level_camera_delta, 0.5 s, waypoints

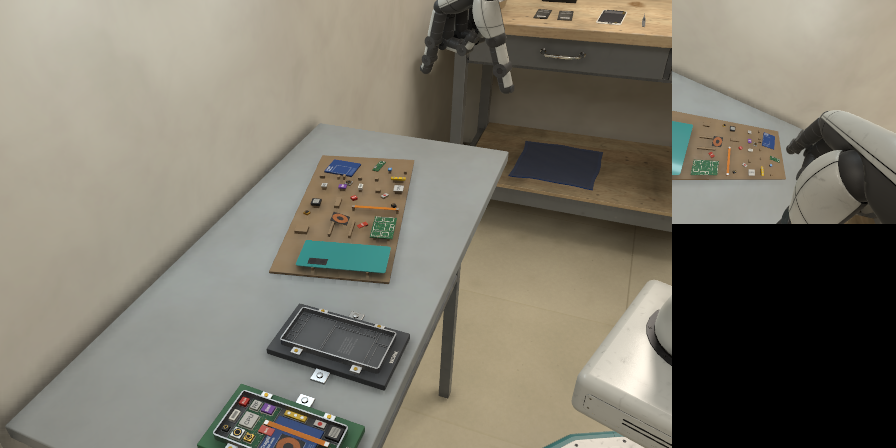R 196 399 1010, 0 100 0, -74 0 68, 97, tips 21 -16 175, 22 143 178, 9 62 112, -15 57 97, -31 54 92. Base. Camera 706, -3 57 82, 100 5 0

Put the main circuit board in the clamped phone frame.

R485507494499494501481t500514501i499487500m500499494r501500497l501501493
